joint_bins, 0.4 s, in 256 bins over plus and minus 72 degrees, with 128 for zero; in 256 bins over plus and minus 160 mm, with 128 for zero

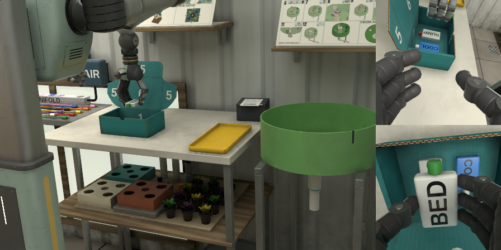R joints 98 10 -112 92 -70 7 82, 510 -14 948, 0 0 -100, 0 100 0, 40, tips 0 -30 145, 23 28 147, 0 28 147, -23 28 147. L joints 77 67 -92 87 -51 54 127, 515 257 1023, -5 -88 -47, -99 -2 15, 39, tips 0 29 145, 23 -28 147, 0 -28 147, -23 -28 147. Torso joints 802. Base. Camera -1055 -1047 1371, 86 44 -28, 44 -90 -6

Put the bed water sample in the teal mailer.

120 120 124 114 132 126 122 51 128 128 128 128 128 128 128 128 128 128 128 128 128 128 128 128 128 128 128 79 128 128 128 128 128 128 128 128 128 128 128 128 128 128 128 128
